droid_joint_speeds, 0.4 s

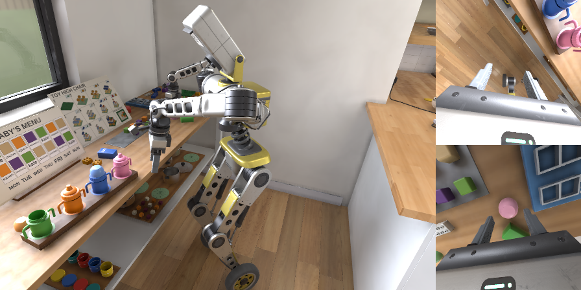R joints 76 130 -101 104 94 -67 24, 106 -604 63, 0 0 -100, -78 -62 0, 64. L joints 128 44 -126 117 103 -67 54, 422 179 192, 18 -3 -98, -17 -99 0, 67. Torso joints 391. Base. Camera 594 1018 734, -39 -78 -48, -90 43 4

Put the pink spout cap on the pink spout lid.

[0.04, -0.15, -0.34, -0.10, -0.07, 0.30, 0.03, 0.42, 0.00, 0.00, 0.00, 0.00, 0.00, 0.00, 0.00, 0.39, 0.000, 0.000, 0.000, 0.000]
